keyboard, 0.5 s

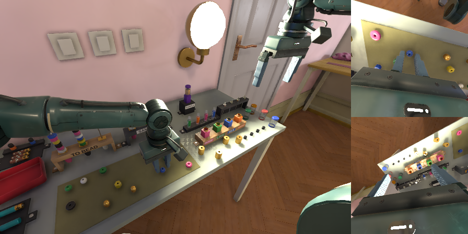R 303 176 436, 0 100 0, -96 0 -30, 110. L -44 415 294, 1 100 1, -86 1 -51, 27. Base. Camera 1208, 0 59 81, 100 0 0

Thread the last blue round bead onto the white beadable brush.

L> f13 s1
